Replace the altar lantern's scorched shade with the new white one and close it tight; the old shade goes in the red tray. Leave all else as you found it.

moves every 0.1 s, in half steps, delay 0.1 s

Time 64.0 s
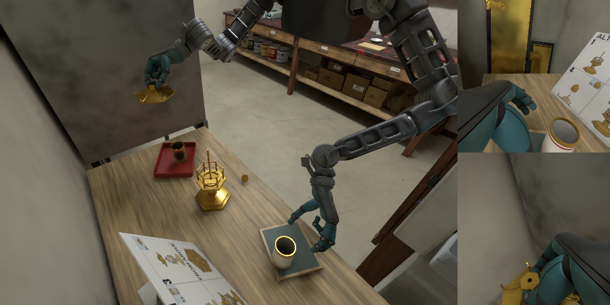C542 R439581431468568434410500544013t515527624i515566626m507545562r490543556e498587532 L548647328439572468453499588075t515497625i524407626m506408626r490460566e647580386

L453522482t500498500i500504500e453526504
L460520485t500497500i500501500m500502500
L470516486i500502500m500501500
L476514489t500497500i500502500m500503499
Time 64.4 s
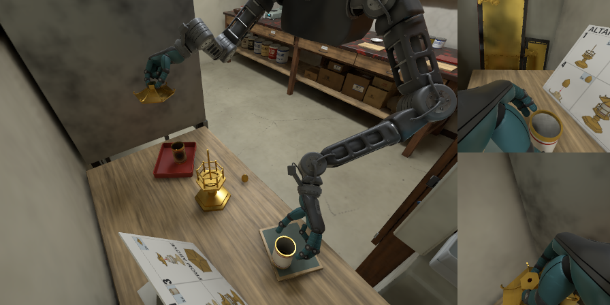C542 R439581431468568434410500544013t515527624i515566626m507545562r490543556e498587532 L538651325439572468453500588070t515495625i524410626m506411626r490460566e638585388

L486508492t500501500i500499500m500500499
Lt500495500i500502500m500503500
Lt500501500i500501500m500499501
L500500500i500501500
Lt500497500i500504500m500505500
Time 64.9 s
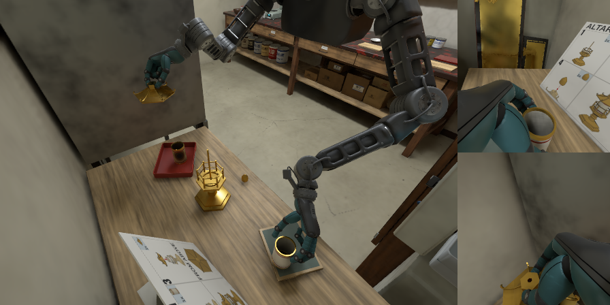C542 R439581431468568434410500544013t515527624i515566626m507545562r490543556e498587532 L536653323439572468453500588066t515493625i524412626m506412626r490460566e634587388

L501500497t500497500m500505500
L501500494i500504500m500505500
Lt500497500i500505500m500505500
Lm500505500
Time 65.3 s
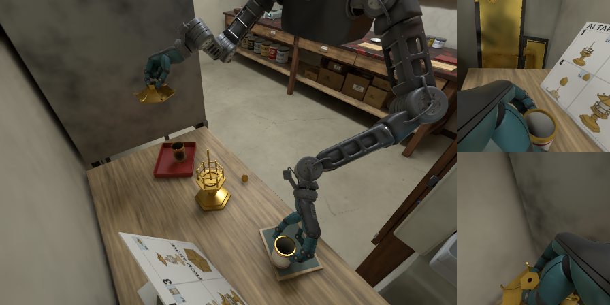C542 R439581431468568434410500544013t515527624i515566626m507545562r490543556e498587532 L536653323439572468453500588059t515491625i524417626m506418626r490460566e634587388

Lt500497500i500505500m500505500
Lt499497500i500505500m500506500
Lt499501500i500505500m500500499
Lt500497500i500501500m500502499
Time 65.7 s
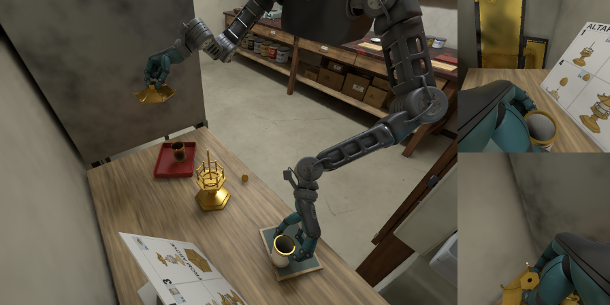C542 R439581431468568434410500544013t515527624i515566626m507545562r490543556e498587532 L536653322439572468453500588052t515490625i524422626m506423626r490460566e634587388

Lt501490499i499502500m500504499r500500498
Lt501483498i499505499m500507498r500500497
Lt501483498i499507499m500508498r500500497
Lt501483498i499510499m500510498r500500497
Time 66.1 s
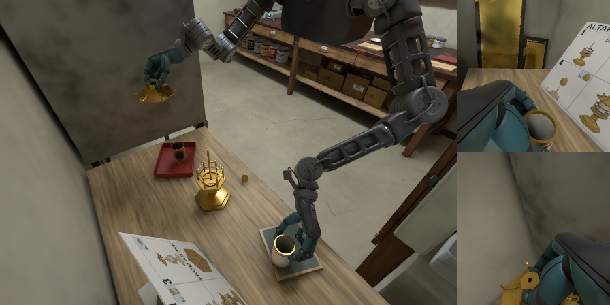C542 R439581431468568434410500544013t515527624i515566626m507545562r490543556e498587532 L536653323439572468453500588050t515488625i523422626m506423625r490460563e634587388

L500496500r500500497
L500482500r500500497
L497464502r500499497
L487440510499504498500
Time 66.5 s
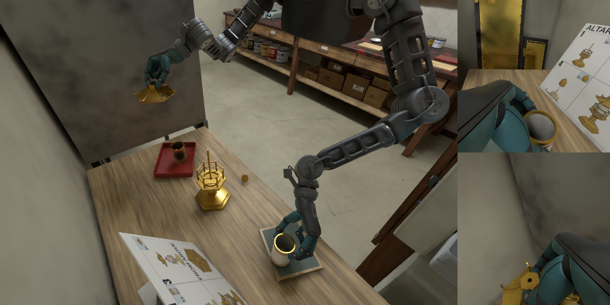C542 R439581431468568434410500544013t515527624i515566626m507545562r490543556e498587532 L536650323439572468453500588050t516488625i523423626m506423625r490460560e634587388

L475420525500508500500r500499498e515472479
L458410545500512500500e510472478
L443410559500518500500r500499498
L434412567500522500500
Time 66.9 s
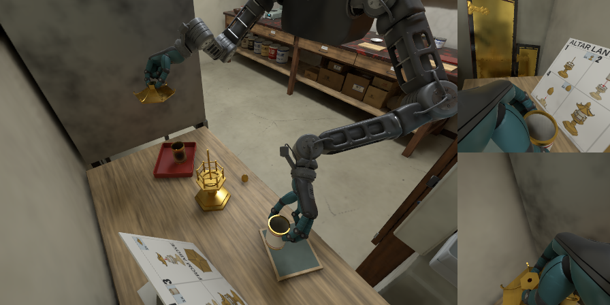C542 R439581431468568434410500544013t515527624i515566626m507545562r490543556e498587532 L530634330437572472459500591050t516488625i523423626m506423625r490458557e637582384

L435412569500522500500
L435412569501520502500e475494487
L435414569501520502500e468494487
L433414570500522500500e460498489
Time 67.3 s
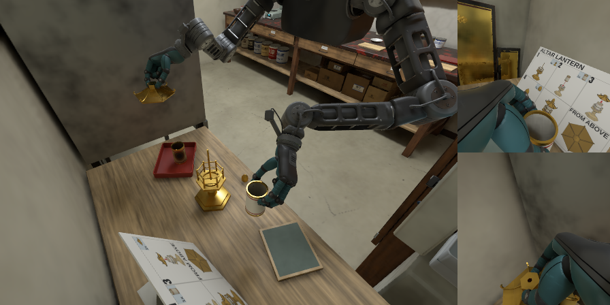C542 R439581431468568434410500544013t515527624i515566626m507545562r490543556e498587532 L517616345433572482474500596050t516488625i523423626m506423625r490458556e634581382

L434416572500522500500e454502494
L432418573501522502500e446504496
L431422574501522502500e436504500
L426428577500522500500e427506503
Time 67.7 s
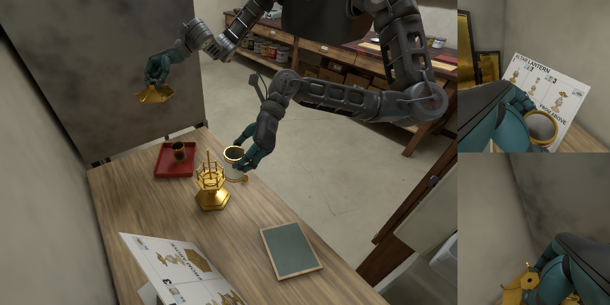C542 R439581431468568434410500544013t515527624i515566626m507545562r490543556e498587532 L503599361431572492489500599050t516488625i523423626m506423625r490458556e624581380

L425438580500520500500e421506509
L428462578500520500500e427508515
L437488570500516500500e439510519
L459514544500510500500
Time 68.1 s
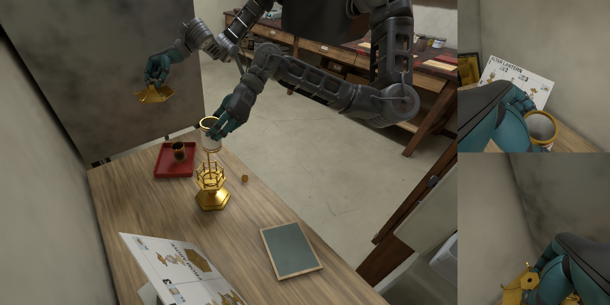C542 R439580431468568434410500544013t515527624i515566626m507545562r490543556e498587532 L488588377431573502503500600050t516488625i523423626m506423625r490458556e608582382

L482528521
L498524504
L502508499501500502500
hold
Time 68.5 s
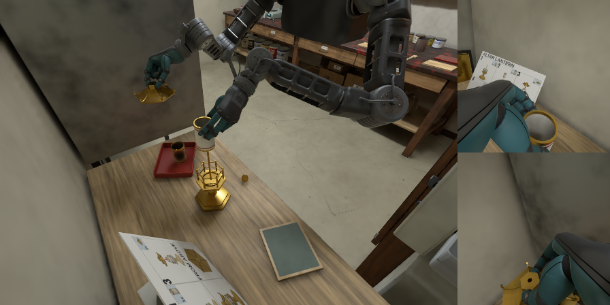C542 R439581431468568434410500544013t515527624i515566626m507545562r490543556e498587532 L484592381431572504506500600050t516488625i523423626m506423625r490458556e604584385

L500500500
L500504500
L500516500
L499534498499500498500
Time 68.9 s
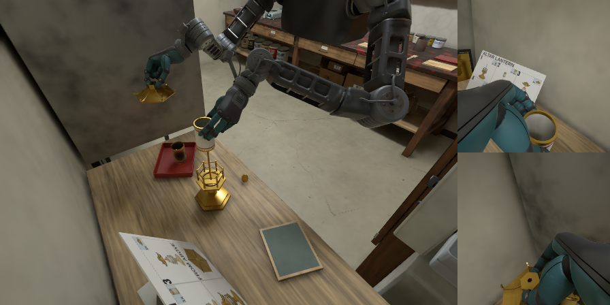C542 R439581431468568434410500544013t515527624i515566626m507545562r490543556e498587532 L484593381431572504506500600050t516488625i523423626m506423625r490458556e604584385

L500560500
L500578500499500498500t499483498i500508499r500499500e514516510
L501588502499500498500e515516512
L502586499e512516516
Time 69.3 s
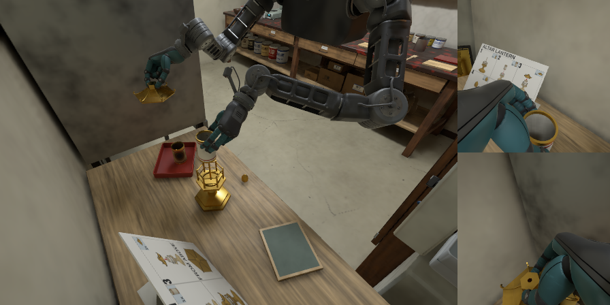C542 R439581431468568434410500544013t515527624i515566626m507545562r490543556e498587532 L484606381432573504506500600050t515488625i524423626m506423625r490457556e606587387

L500580500e509516518
L500568500e505514516
L500552500t502483498e503512512
L500538500499500498500
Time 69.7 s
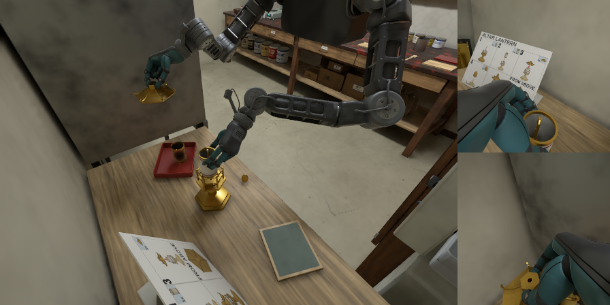C542 R439581431468568434410500544013t515527624i515566626m507545562r490543556e498587532 L484622381432573504506501600050t514488625i524423626m506423625r490457556e608590390

L500522500
hold
hold
Rt501520494
L500498500498500501500
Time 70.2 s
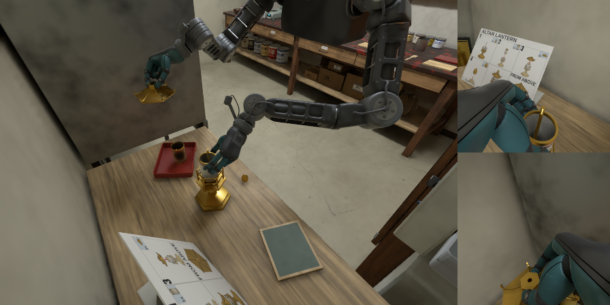C542 R439581431468568434410500544013t515527624i515566626m507545562r490543556e498587532 L484626381433574503506501600050t515488625i524423626m506423625r490457556e608591391

L501498502494500501500
L500498504488500500500
L500498504486500500500
L499498506486500500500
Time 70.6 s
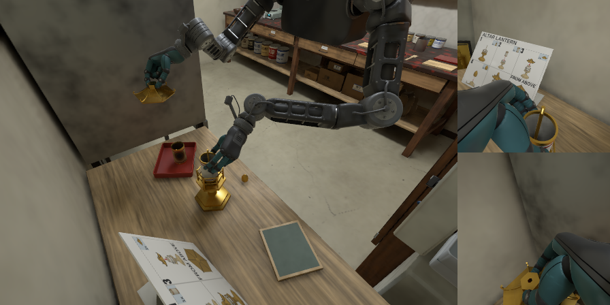C542 R439581431468568434410500544013t514527624i515566626m507545562r490543556e498587532 L485626381432574500506505600050t515488625i524423626m506423625r490457556e609592392

L501504506487500501500
L501508506488500500500
L501510502493500500500
L497510499
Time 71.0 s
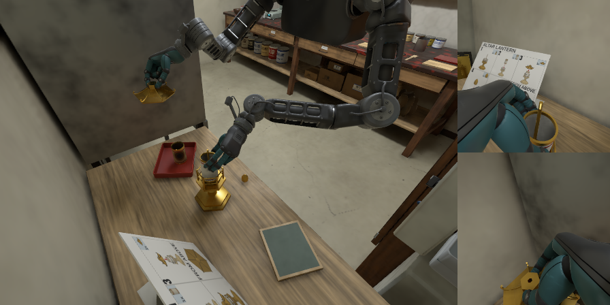C542 R439581431468568434410500544013t514527624i515566626m507545562r490543556e498587532 L485626382432573493506515599050t515488625i524423626m506423625r490457556e608593393

L498508504
L499504510
L502500511
L503500508t502483498
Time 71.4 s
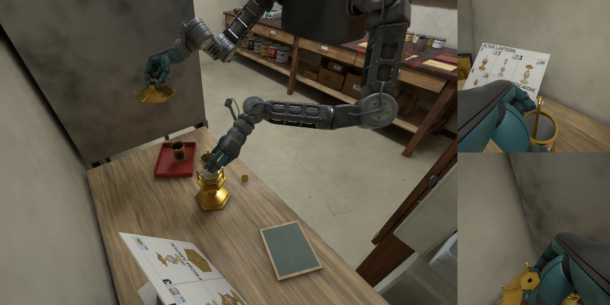C542 R439581431468568434410500544013t514527624i515566626m507545562r490543556e498587532 L485628383432573492506516599050t515488625i524423626m506423625r490457556e608593394

L503500505503500501500
Rt503521494 L507500503504500500500
L505502497511500498500
L499506491516500499500
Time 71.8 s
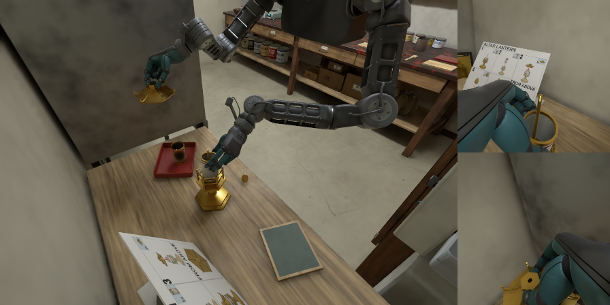C542 R439581431468568434410500544013t514527624i515566626m507545562r490543556e498587532 L485628384432573493506514599050t515488625i524423626m506423625r490457556e609594394

L496508486521500499500e500490488
L496508486519500500500e499490487
L496506490512500500500
L497504495
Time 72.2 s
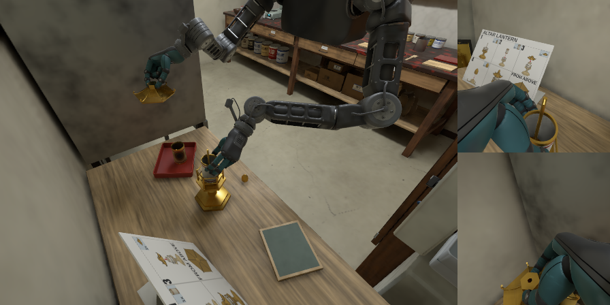C542 R439580431468568434410500544013t515527624i515566626m507545562r490543556e498587532 L485629382433574502506503600050t515488625i524423626m506423625r490457556e609592392

L497500495
hold
hold
L499500498
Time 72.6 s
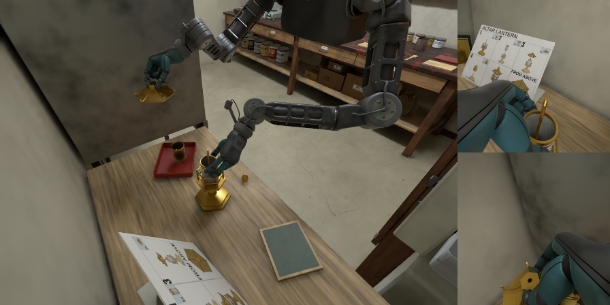C542 R439581431468568434410500544013t515527624i515566626m507545562r490543556e498587532 L485630381433574503506501600050t516488625i524423626m506423625r490457556e609592392

hold
hold
R510502486500492500500 Lt501487499i499506499m500507498
R524506471500482500500 Lt500496500i500502500m500503500
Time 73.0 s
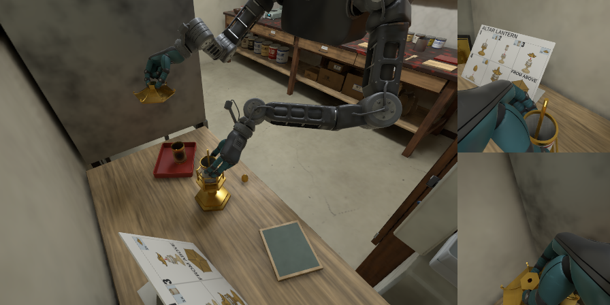C542 R439581431468568434410500544013t515527624i515566626m507545562r490543556e498587532 L485630381433574503506501600050t516488625i524423626m506423625r490457556e609592392

R544512449500468500500 Lt500501500i500499500m500499500
R561518431500456500500e501500497 L500500500502502499500t500503500i500497500m500497500
R575522416500446500500e499498494 Lt500504500i500495500m500495500
R579522408500440500500e498494485 L502498499500500500500t500515499i500482499m500482499r500502504
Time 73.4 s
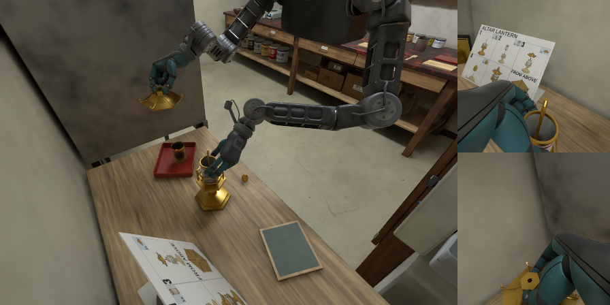C542 R448583421482568429403500524013t515527624i515566626m507545562r490543556e498588532 L485630381433574504506500600054t516490625i524421626m506422626r490457556e609592392

R583522403499438498500e499490475 L515494498t499513500m500483500r500501505
R582524401497438499500e496484467 L535486499t499507500m500489500r500501505
R584522400497438499500e494476457 L561480507502500496500i499498500r500501505
R581524403497440499500e496472448 L582478522504502488500r500501505
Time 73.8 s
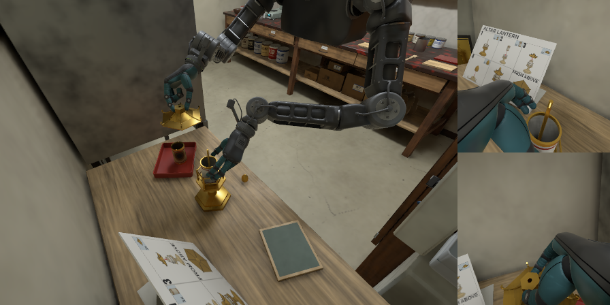C542 R466588401514568428402500481013t515527624i515566626m507545562r490543556e498586527 L488628381433574504506500600085t515504625i524404625m506404626r490458561e612591391

R570530416499450498500e500472448 L588488546509504469500r500501504
R556540435500462500500e505478455 L583508569515506448500
R531542462500478500500 L564548573518506439500
R510540486 L546582563519508436500
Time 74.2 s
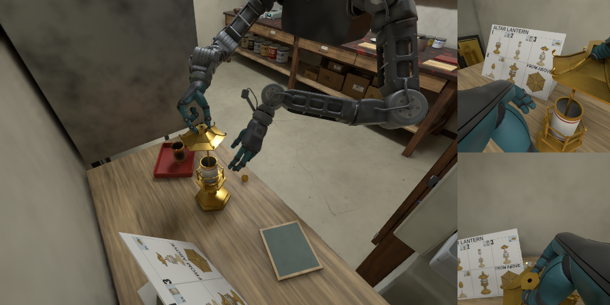C542 R482595384538568438415500448013t515527624i515566626m507545562r490543556e498580516 L506627389449586510507493599084t515503625i523404625m506404626r490460566e620588387

R500526500 L531600546517508440500
L520594532514506447500e442516524
L512574519512504459500e452510518
L506550510509502473500
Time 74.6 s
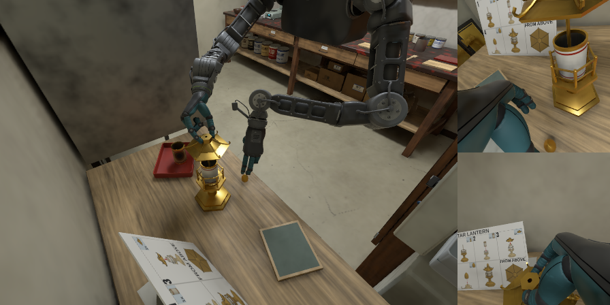C542 R483601382541568439417500444013t515527624i515566626m507545562r490543556e499581515 L515646400489597522506478597084t515503625i523404625m506404626r490460566e611592392

L503526505503502486500
hold
Rt504521493 L500500500500500500500
hold
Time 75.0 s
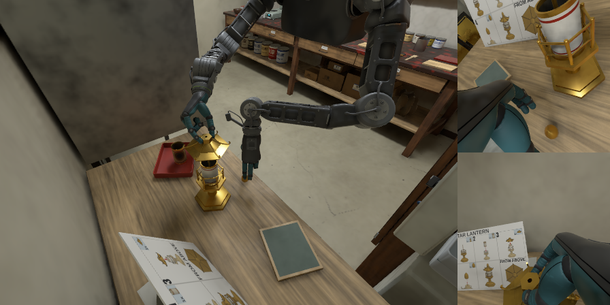C542 R483601382541568439417500445013t515527624i515566626m507545562r490543556e499581515 L516652402501597526504474597084t515503625i523404625m506404626r490460566e606593394

hold
R499502498
R501504497
R501506497
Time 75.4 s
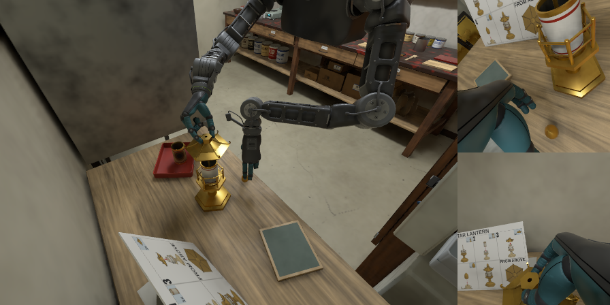C542 R483601382541568439417500445013t516528624i515566626m507545562r490543556e500581515 L517652402501597526504474596084t515503625i523404625m506404626r490460566e606593394

R500506500
R500506500
R500506500
R500506500
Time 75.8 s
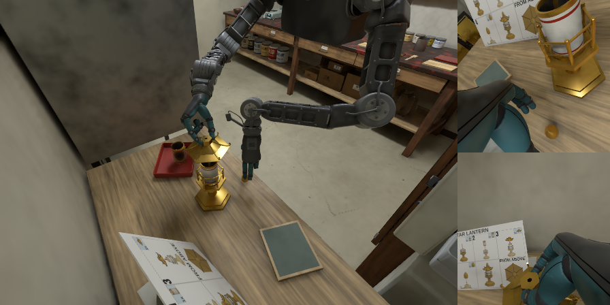C542 R483603382541568439417500445013t516528624i515566626m507545562r490543556e500581515 L517652402501597526504474596084t515503625i523404625m506404626r490460566e606593394

R500506500
R500506500
R500506500
Rt502520494
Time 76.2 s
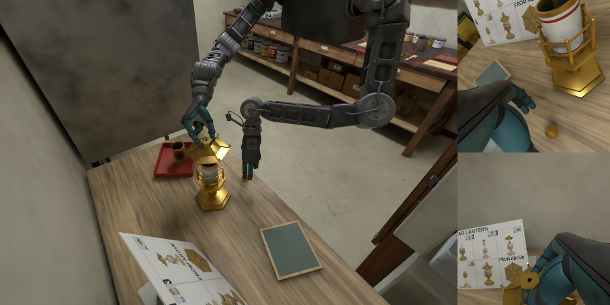C542 R483604382541568439417500445013t516528624i515566626m507545562r490543556e500582515 L517652402501597526504474596084t515503625i523404625m506404626r490460566e606593394

hold
hold
R500510500 L497512499t500490500i500512500m500511500
R500522500 L496526500
